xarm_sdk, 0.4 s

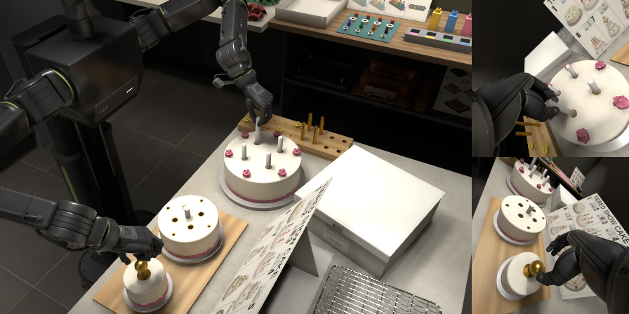R 501 -383 1058, 0 0 -100, 61 79 0, 44, tips 13 11 104, 20 67 105, 5 68 105, -8 34 56, -18 32 50. L 527 135 1083, 0 0 -100, -99 14 0, 6, tips 12 -29 104, 20 -47 105, 5 -48 106, -8 -36 47, -19 -35 43. Base. Camera 949 -733 1811, -37 64 -67, 88 48 -2
right.set_servo_cartesian([500.5, -383.1, 1057.6, -179.7, 0.0, 142.5])
right.set_gripper_position(459)
right.move_thumb(12.7, 11.4, 104.4)
right.move_index(19.6, 67.5, 105.1)
right.move_middle(5.2, 67.6, 104.8)
right.move_ring(-8.3, 33.8, 55.6)
right.move_little(-17.9, 32.4, 49.8)
left.set_servo_cartesian([527.4, 134.8, 1083.1, -179.9, 0.2, -97.8])
left.set_gripper_position(63)
left.move_thumb(12.3, -29.0, 104.3)
left.move_index(20.1, -47.0, 105.4)
left.move_middle(4.7, -48.2, 106.0)
left.move_ring(-8.2, -36.2, 46.8)
left.move_little(-18.5, -35.0, 42.7)
base.move(0.0, 0.0, 0.0)

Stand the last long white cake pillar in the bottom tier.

right.set_servo_cartesian([500.8, -383.0, 1057.5, -179.7, 0.0, 142.5])
right.move_thumb(12.9, 11.5, 104.4)
right.move_middle(5.2, 67.8, 104.8)
right.move_ring(-8.4, 33.9, 55.7)
right.move_little(-17.7, 32.3, 49.7)
left.set_servo_cartesian([526.8, 134.2, 1050.4, -179.8, 0.2, -97.8])
left.set_gripper_position(0)
left.move_thumb(12.4, -40.9, 100.3)
left.move_index(18.3, -40.2, 102.5)
left.move_middle(4.5, -41.6, 102.6)
left.move_ring(-8.2, -36.4, 46.6)
left.move_little(-18.1, -34.6, 43.0)
base.move(0.1, 0.1, 0.0)
